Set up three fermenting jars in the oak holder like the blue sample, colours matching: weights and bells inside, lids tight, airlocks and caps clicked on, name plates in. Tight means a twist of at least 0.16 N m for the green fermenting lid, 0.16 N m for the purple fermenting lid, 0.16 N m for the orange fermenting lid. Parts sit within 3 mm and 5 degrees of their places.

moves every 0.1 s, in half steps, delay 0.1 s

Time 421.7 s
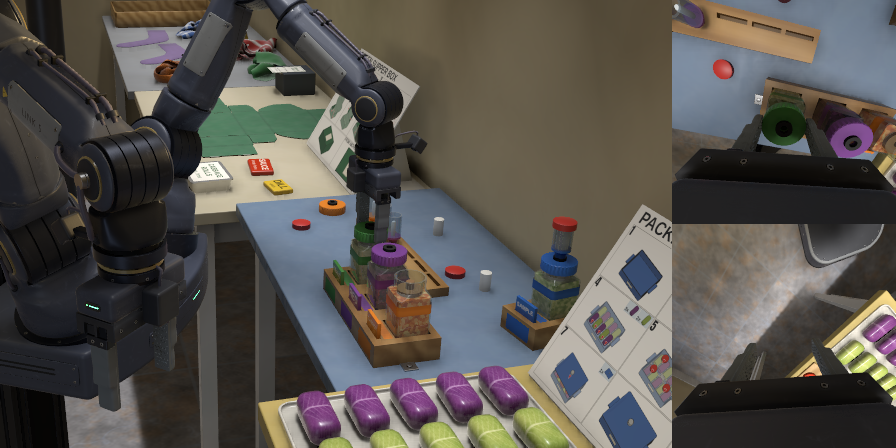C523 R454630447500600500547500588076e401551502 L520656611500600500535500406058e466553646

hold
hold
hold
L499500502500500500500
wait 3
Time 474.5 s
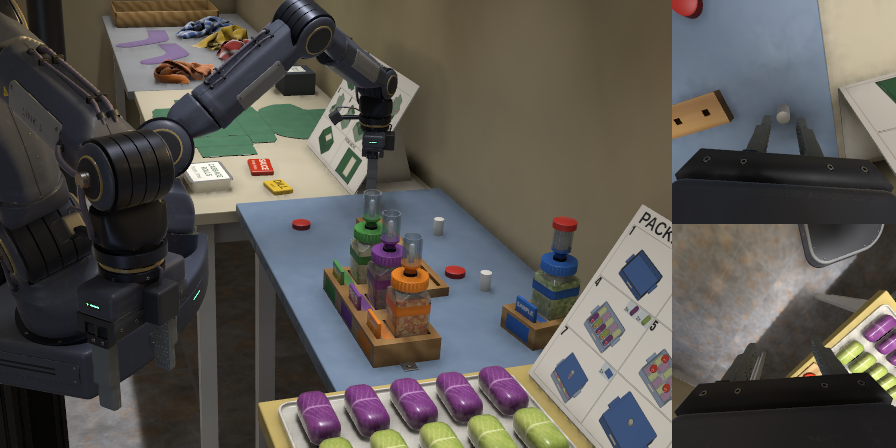C523 R454630447500600500547500588076e401551502 L526673719500600500507500600034e487576663

L499498502
hold
L498504499
L498516499e510510498
L497522501e512514499
L497524501e510514503
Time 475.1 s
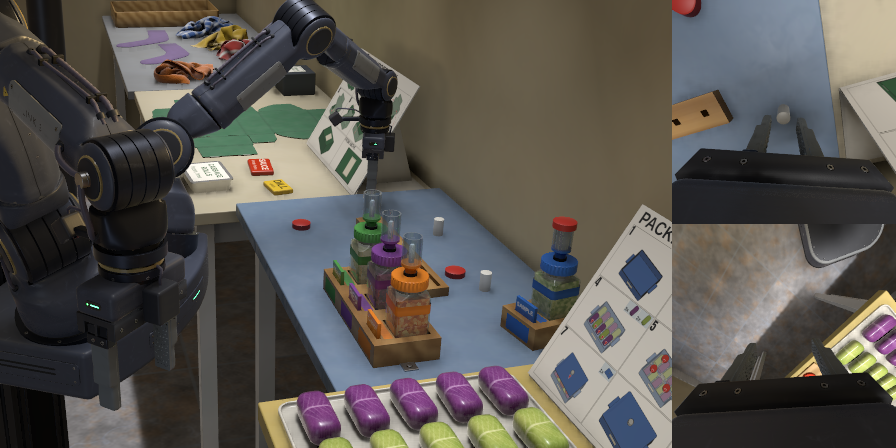C523 R454629447500600500547500588076e401551502 L526674719500600500507500600034e488577663

L498516499e505510503
L498508499e504504502
L497500501e502502501
hold
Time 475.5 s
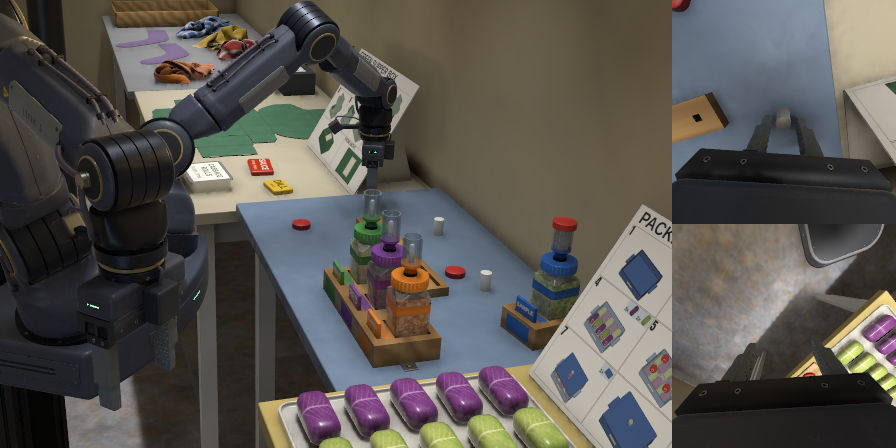C523 R454629447500600500547500588076e401551502 L526678719500600500507500600034e489579663

L497498501500500500480
hold
hold
hold
hold
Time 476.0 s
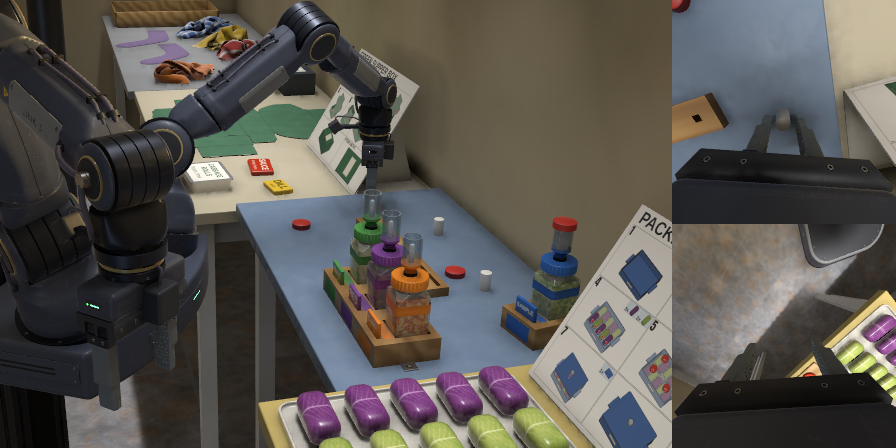C523 R454630447500600500547500588076e401551502 L526678719500600500507500600034e489579663

hold
L498500499
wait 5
L497500496
hold
hold
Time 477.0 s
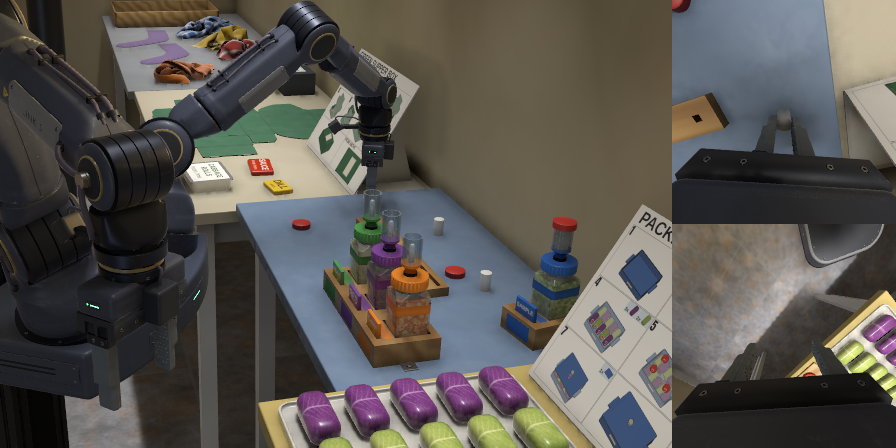C523 R454630447500600500547500588076e401551502 L525678719500600500507500600020e489578663

hold
L497478492
L498456481
L497440458
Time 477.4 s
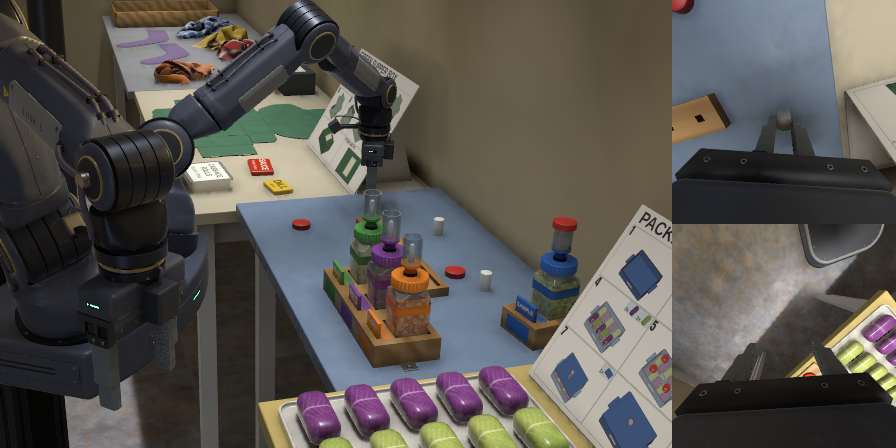C523 R454630447500600500547500588076e401551502 L525677718500600500507500600020e489577662

L495434432
L493434418
L495438410e456446441
L495444410e456452446
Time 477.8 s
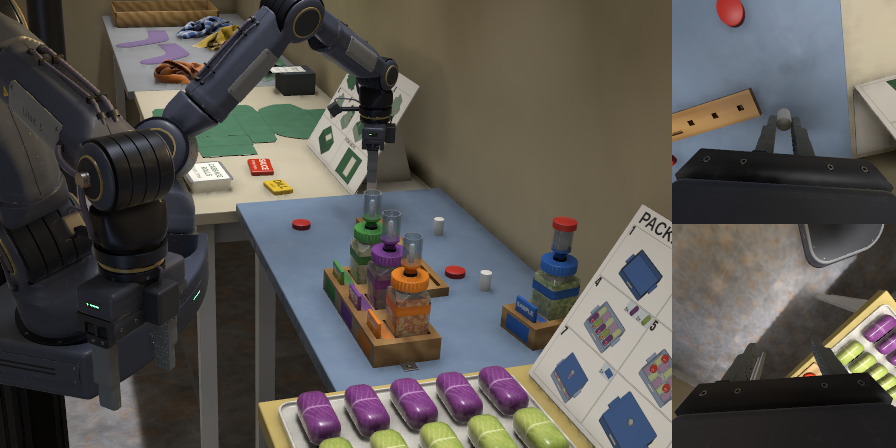C523 R454630447500600500547500588076e401551502 L525663705500600501507499600020e481565653

L494444407e450454449
L493448409e448460457
L494450407e446464461
L494452407e449470464
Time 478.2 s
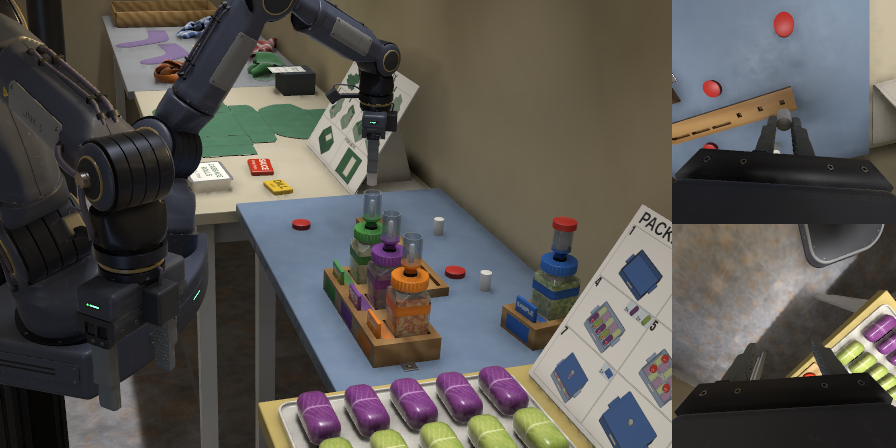C523 R454630447500600500547500588076e401551502 L524651685500600501507499600020e470555642

L496450403e448472466
L496452403e451478468
L494454402e455482470
L493458404e458486472
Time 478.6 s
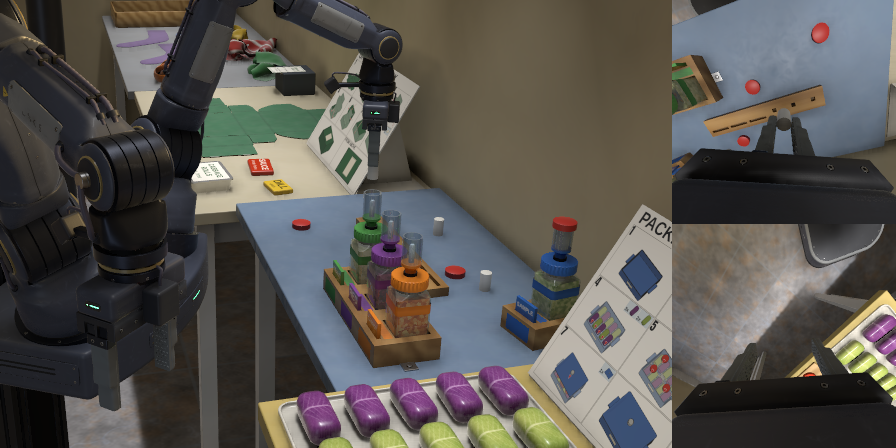C523 R454630447500600500547500588076e401551502 L523641664500600501507499600020e458549635

L493458404498500499500e464488470
L494460402
L495462401
L495466401
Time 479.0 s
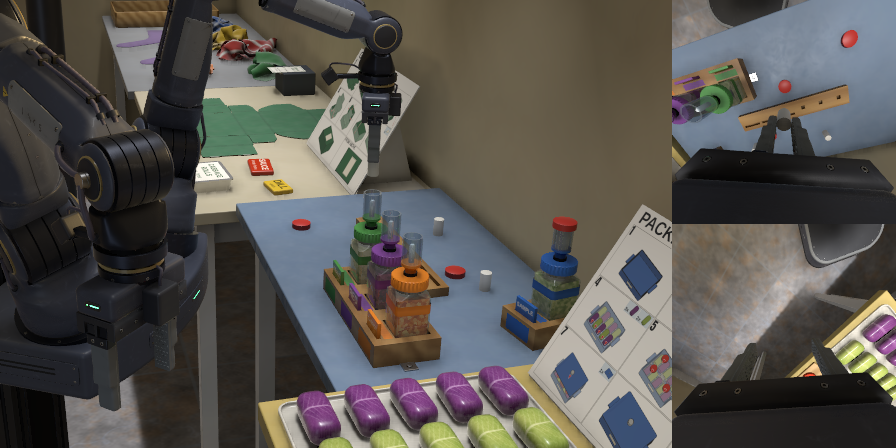C523 R454630447500600500547500588076e401551502 L522632642500600500507500600020e449546628

L493468400
L493476404e487506455
L495484410
L497500436
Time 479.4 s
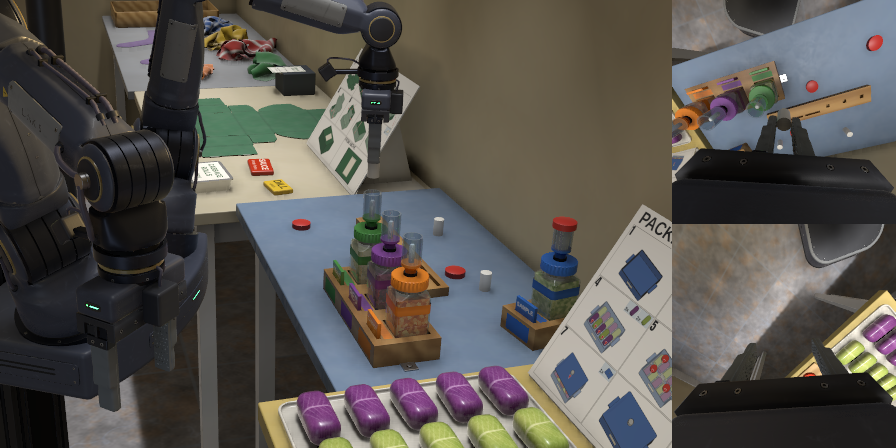C523 R454630447500600500547500588076e401551502 L521625621500600500507500600020e445546620

L498512465
L497512487
hold
hold
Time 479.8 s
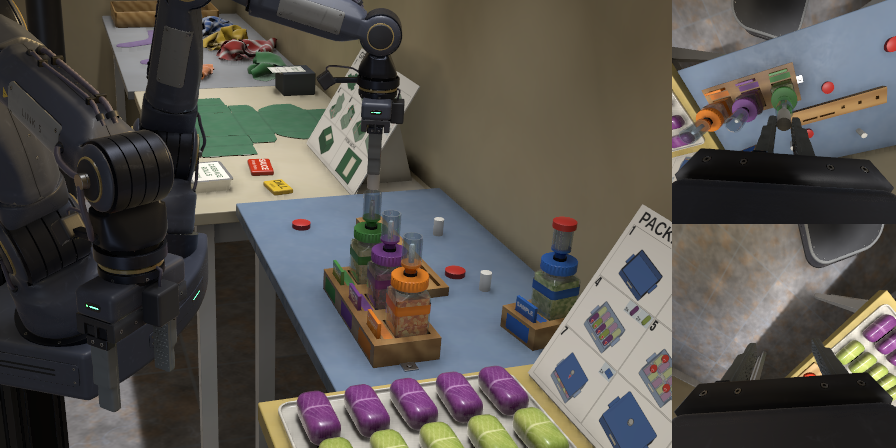C523 R454630446500600500547500588076e401551502 L520626611500600500507500600020e444547615

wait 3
L500498504
hold
hold
L498500504
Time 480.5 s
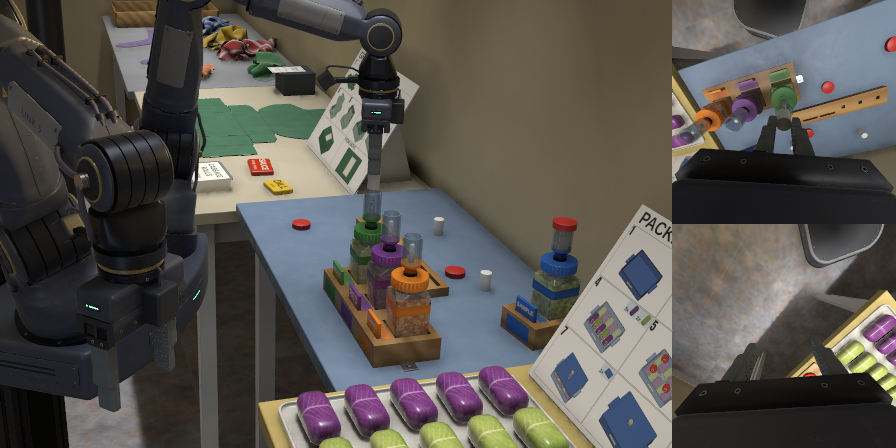C523 R454630446500600500547500588076e401551502 L520626611500600500507500600020e445547615

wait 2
L499508502
L499518502
L496528503
L496534503
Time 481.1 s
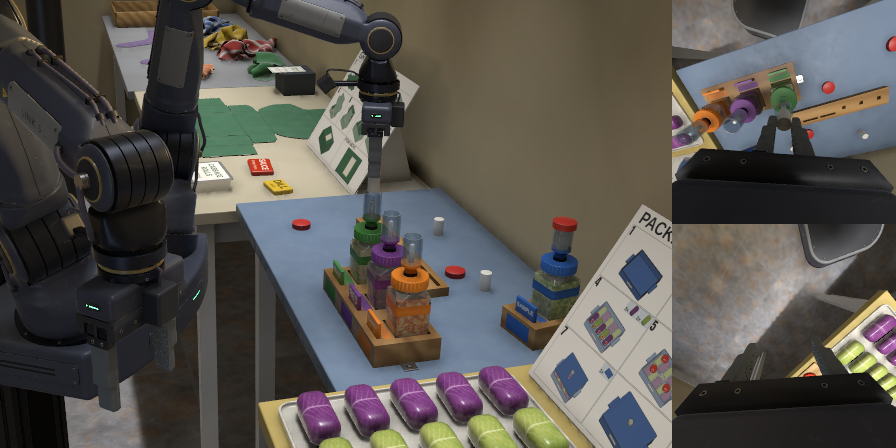C523 R454630446500600500547500588076e401551502 L521628611500600500507500600020e445548615

L499532502
L499526502
L499512502
hold
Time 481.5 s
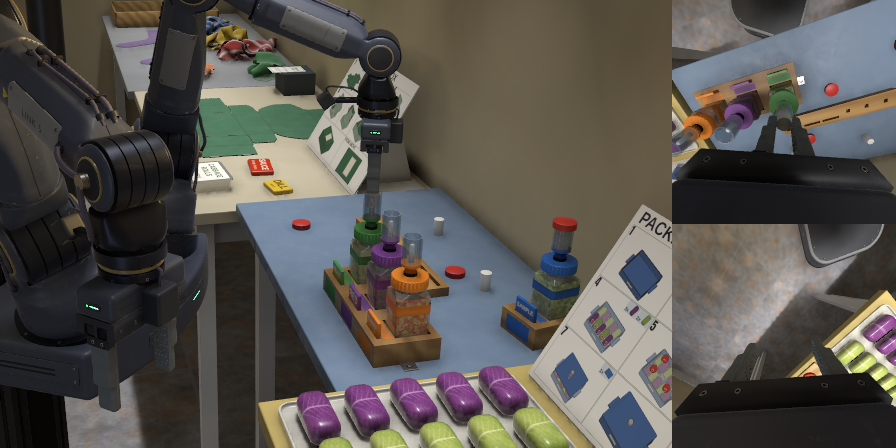C523 R454630446500600500547500588076e401551502 L520635611500600500507500600020e447548614

L496500503
hold
L498498504500500500515
L499498502
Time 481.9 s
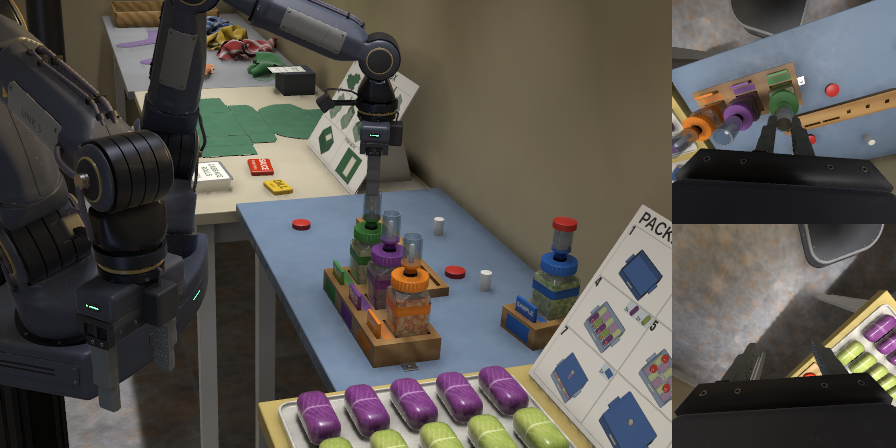C523 R454630446500600500547500588076e401551502 L520636611500600500507500600020e447548614

hold
hold
hold
hold
hold
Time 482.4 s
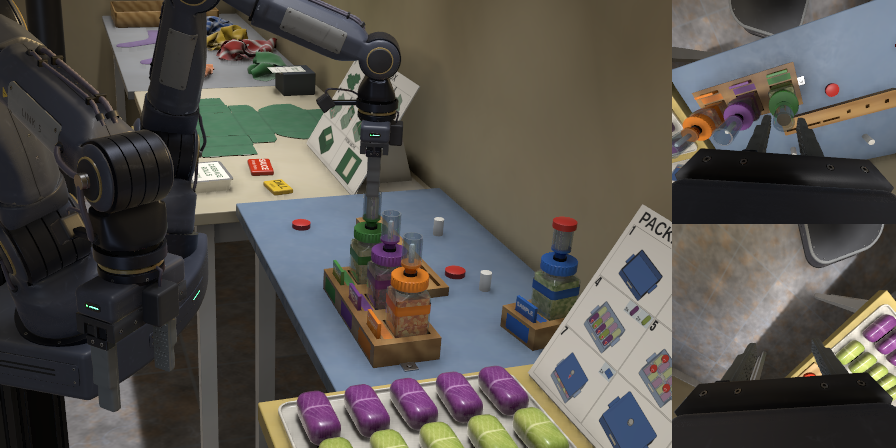C523 R454630446500600500547500588076e401551502 L520636611500600500507500600035e447549614

hold
L504482513
L513468531
L529478558e524502515
L540498579e544508516
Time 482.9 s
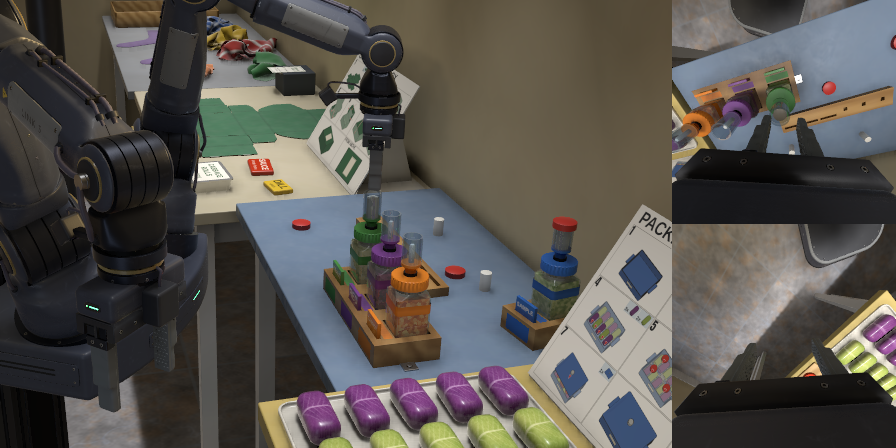C523 R454630446500600500547500588076e401551502 L522632614500600500507500600035e447548615

L546516589e555514520
L544528588e560518520
L545534586e562524519
L545538586
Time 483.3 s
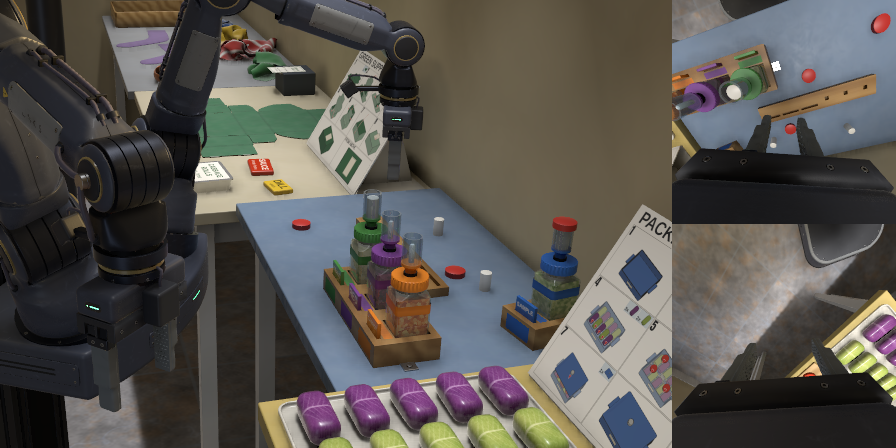C523 R454630447500600500547500588076e401551502 L531635631500600500507500600035e458551619

L544542586
L541542582
L541546582
L540546579
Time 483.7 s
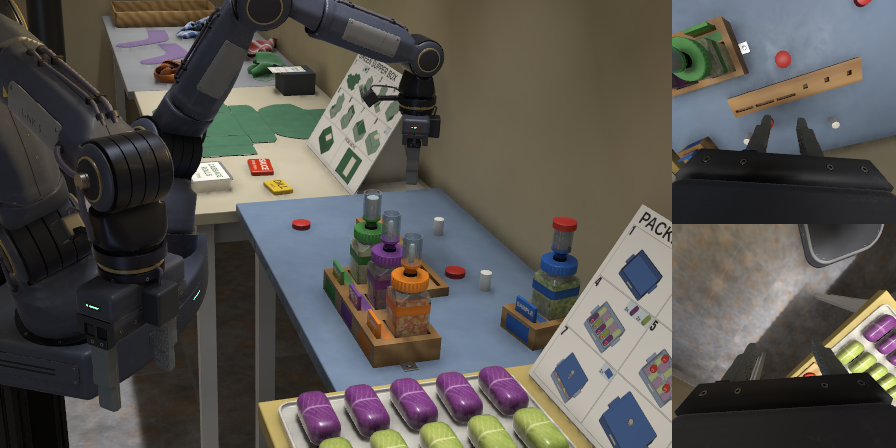C523 R454630447500600500547500588076e401551502 L541644649500600500507500600035e473558625

L541550577e564550529
L541552577
L539556577
L537556576
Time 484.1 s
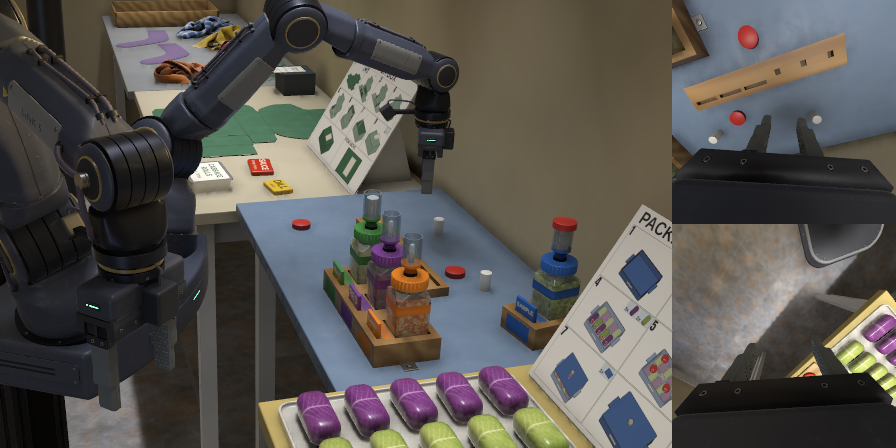C523 R454630447500600500547500588076e401551502 L551655666500600500507500600035e486568632

L535558568
L529556558
L520548540
L511534522
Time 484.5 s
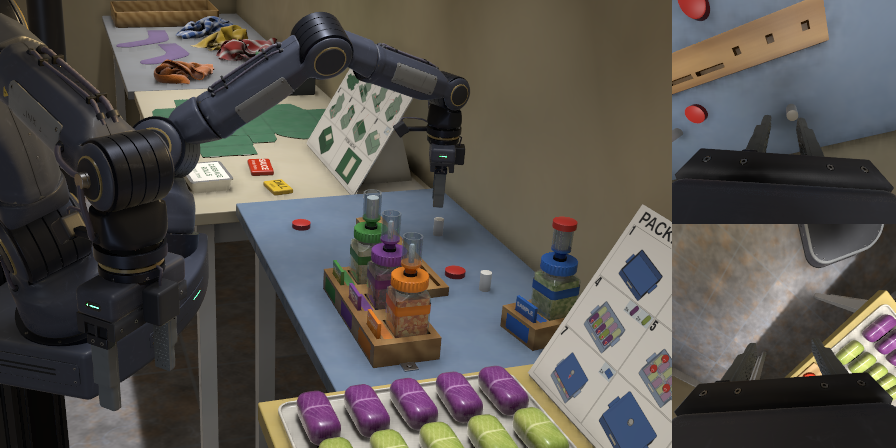C523 R454630447500600500547500588076e401551502 L559668681500600500507500600035e497581642

L503516506
hold
L497498501
hold
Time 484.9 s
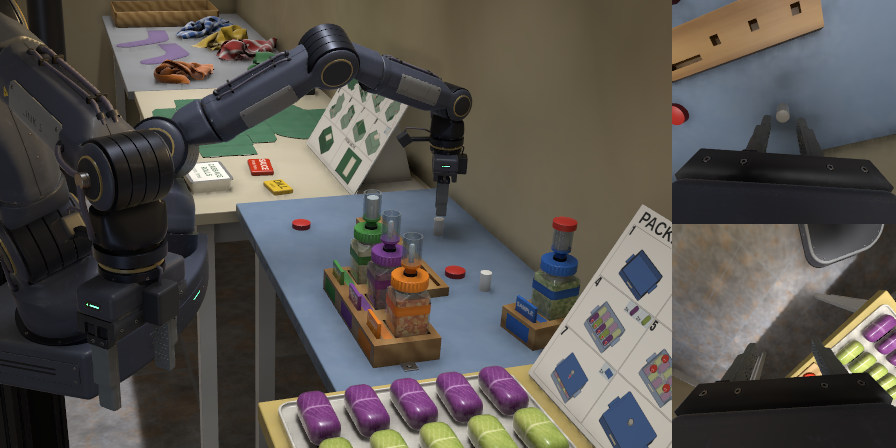C523 R454630447500600500547500588076e401551502 L560673683500600500507500600035e499585644

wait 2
L498498499
L496498498
hold
L498498499
hold
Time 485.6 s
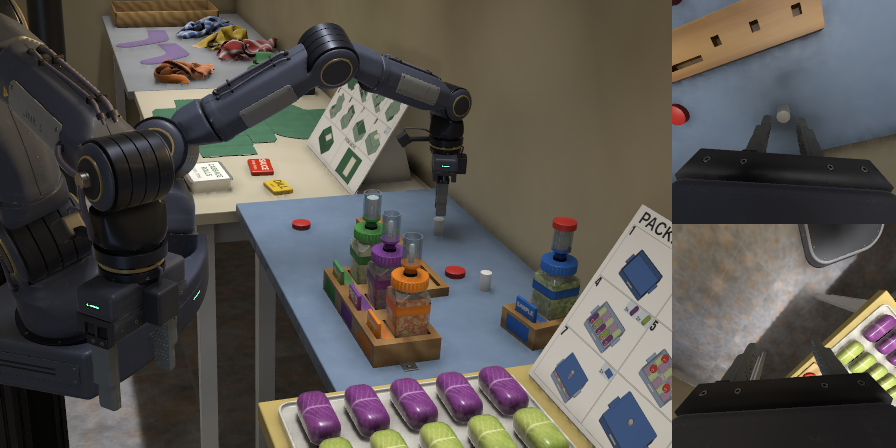C523 R454630447500600500547500588076e401551502 L560673683500600500507500600035e499585644

hold
L497510501
L496520500
L496524500
L498520499
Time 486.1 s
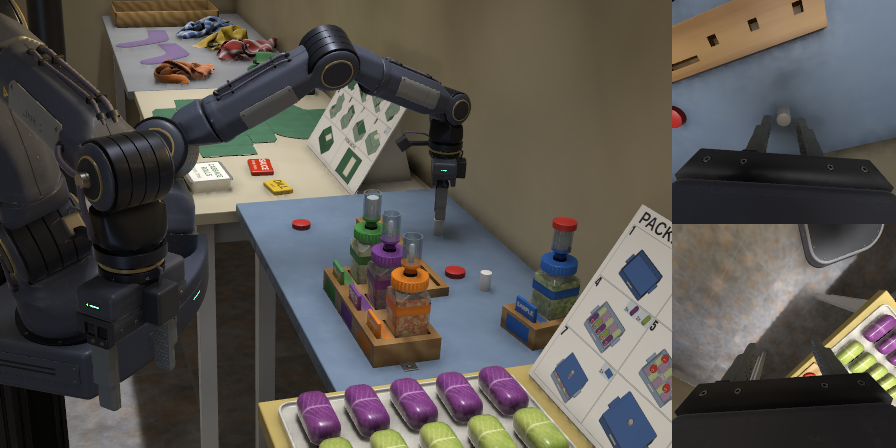C523 R454630447500600500547500588076e401551502 L560676683500600500507500600035e499586644

L498512499
hold
hold
L499498502500500500480
hold
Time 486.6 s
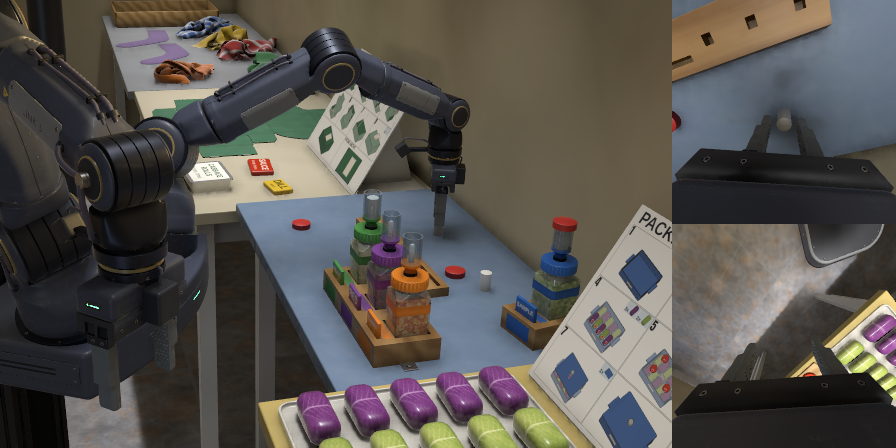C523 R454630447500600500547500588076e401551502 L560678683500600500507500600035e500587644

hold
L498498499
hold
hold
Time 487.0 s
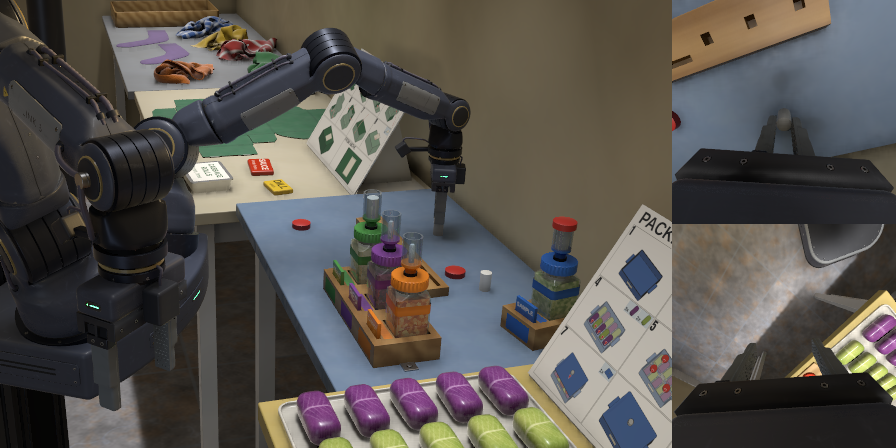C523 R454630447500600500547500588076e401551502 L560678683500600500507500600020e500587644

hold
hold
L495476493e496490487
L492454480
L484436458
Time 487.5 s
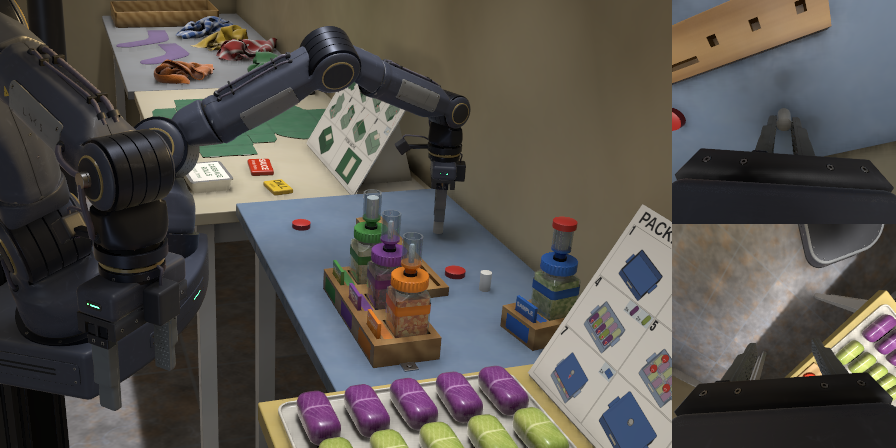C523 R454630447500600500547500588076e401551502 L559675682500600500507500600020e500586643

L473432434
L470430419
L470436415
L469440412e451450447
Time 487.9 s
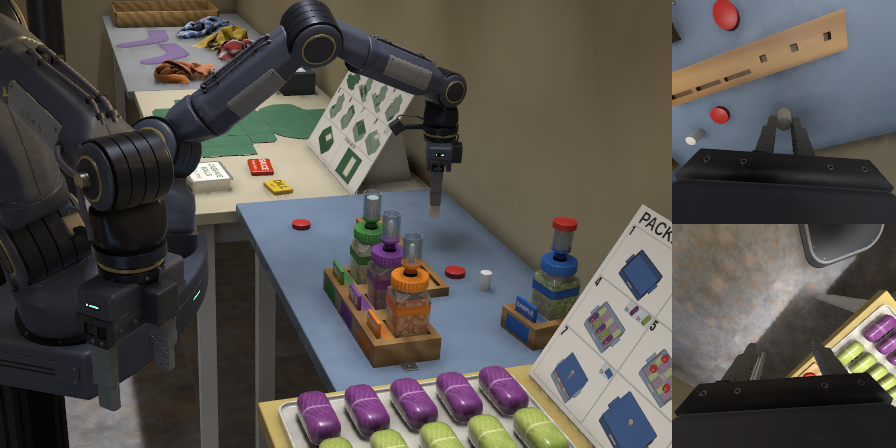C523 R454630447500600500547500588076e401551502 L554661667500600500507500600020e491574635

L467444411e450456449
L466444408e447458455
L468444409e447462459
L466446408e446468461
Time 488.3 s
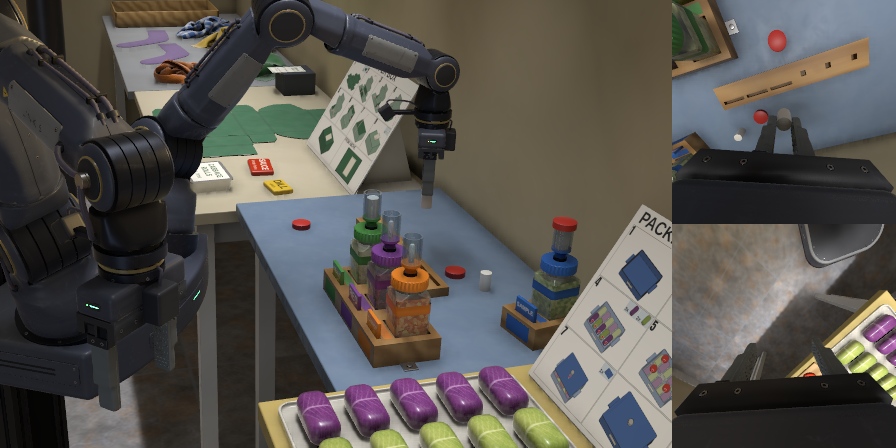C523 R454630447500600500547500588076e401551502 L547648647500600500507500600020e480563624

L465450410e449474464
L466452408
L467452407
L466454404
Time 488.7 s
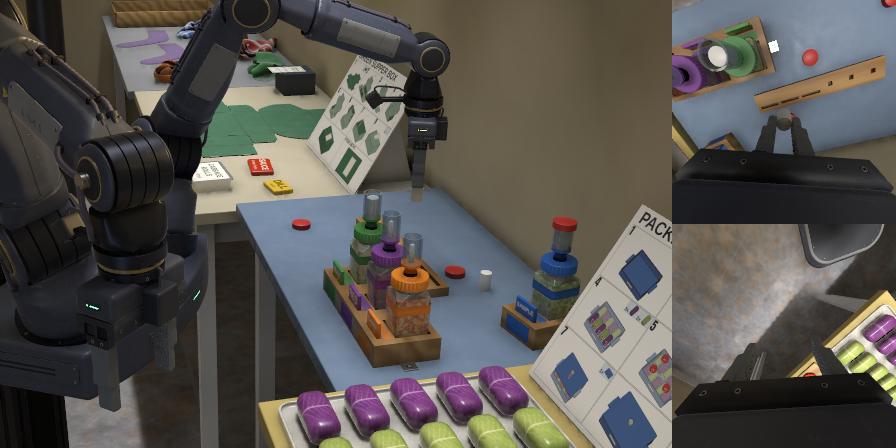C523 R454630447500600500547500588076e401551502 L540637627500600500507500600020e467556616

L467456407
L465458406e461492466
L465460403e463496463
L467470407e468500466
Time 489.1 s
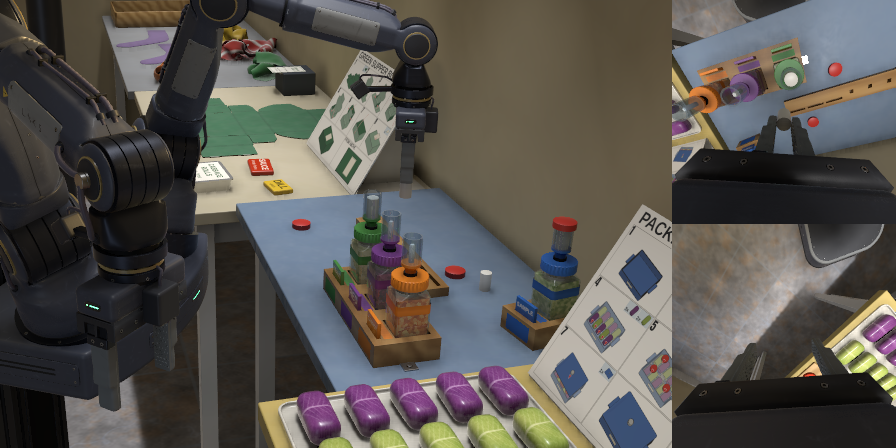C523 R454630446500600500547500588076e401551502 L533628606500600500507500600020e457553610

L469480412e474504468
L476496433
L485510463
L494510486
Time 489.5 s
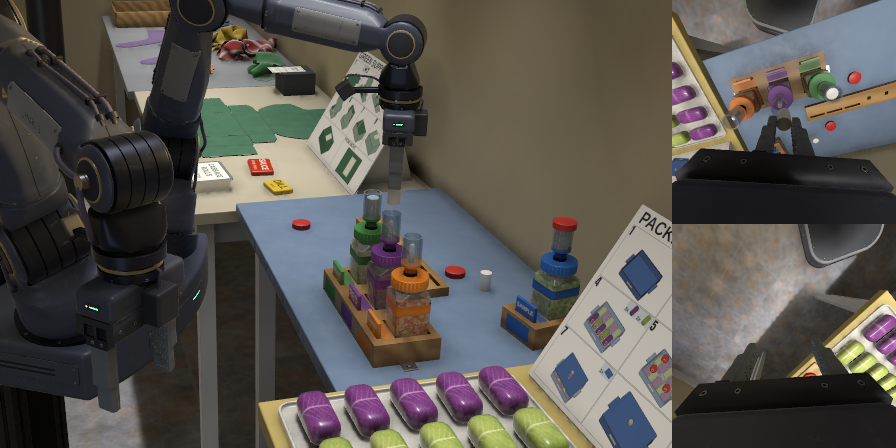C523 R453630446500600500547500588076e401551502 L527625589500600500507500600020e451554603

L496504498
hold
hold
hold
hold
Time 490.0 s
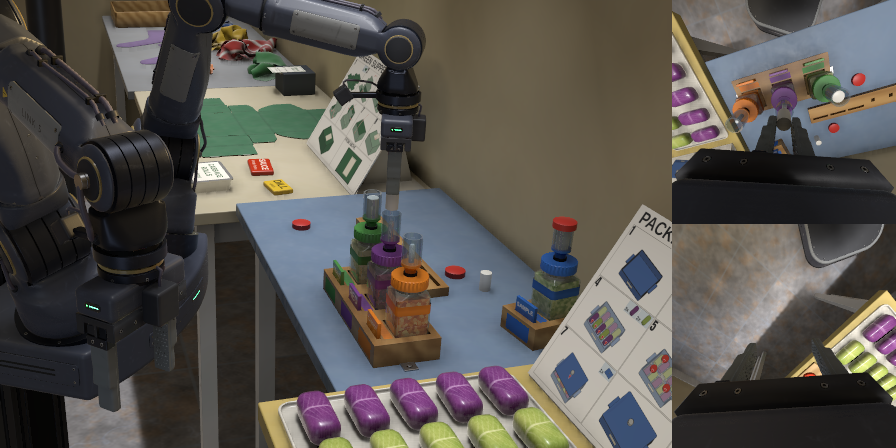C523 R454630446500600500547500588076e401551502 L527626588500600500507500600020e451554602

hold
L500498504
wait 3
L498508504
L498518504
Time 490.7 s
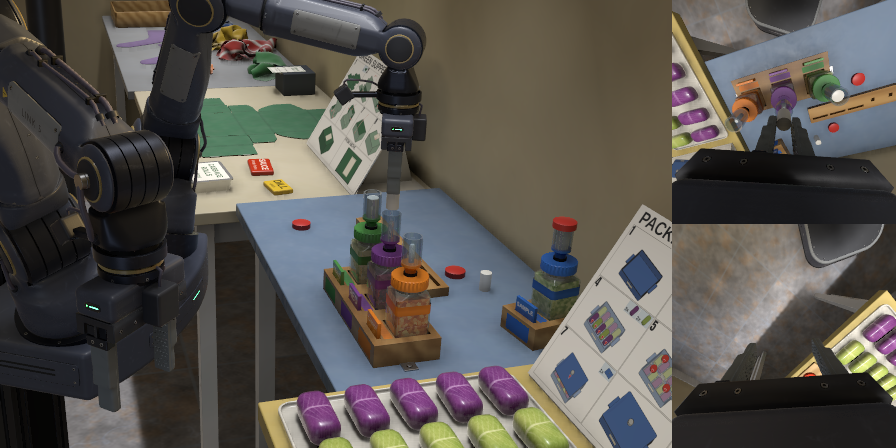C523 R454630446500600500547500588076e401551502 L527626588500600500507500600020e451554602

L499528502
L499534502
L498534504
L498526504
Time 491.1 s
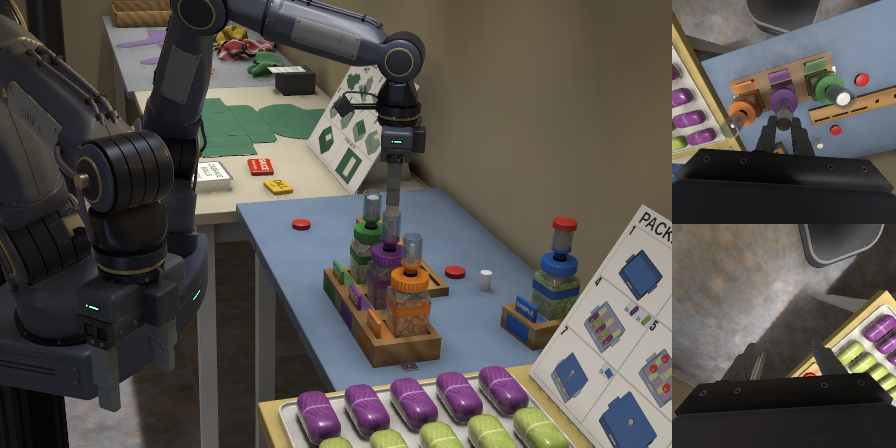C523 R454630446500600500547500588076e401551502 L527632588500600500507500600020e452555601

L496514503
hold
hold
hold
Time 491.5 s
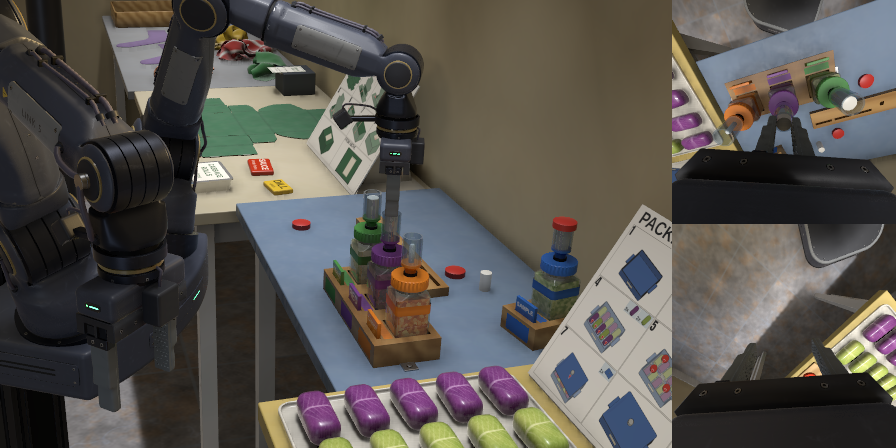C523 R454630446500600500547500588076e401551502 L527636588500600500507500600020e453555601

L499500502500500500515
hold
hold
hold
L498498504
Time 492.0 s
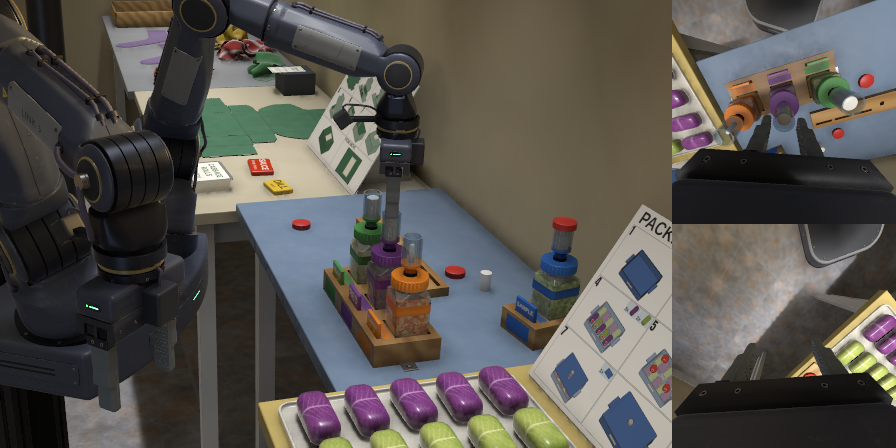C523 R454630446500600500547500588076e401551502 L527636588500600500507500600035e453555600

hold
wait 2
L511480510
L524468519
L549486536
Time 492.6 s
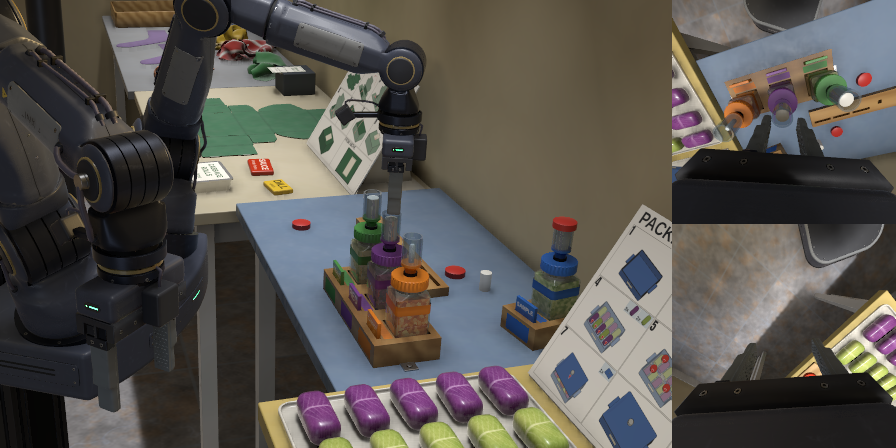C523 R454630446500600500547500588076e401551502 L529633589500600500507500600035e453555601

L568516551e562528503
L577538556e574538500
L572548553
L568554551
